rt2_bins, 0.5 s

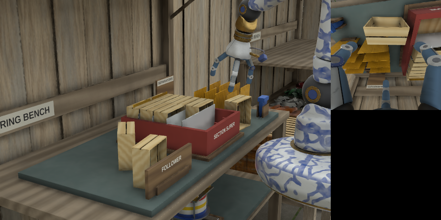R 389 -109 1047, 26 -5 -97, 58 81 11, 132, tips 0 -74 146, 64 37 146, -64 37 146. Base. Camera -204 1318 1373, 50 -82 -27, -86 -51 -1

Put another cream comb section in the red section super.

0 131 127 107 130 129 128 19 128 128 128 128 128 128 128 128 128 128 128 128
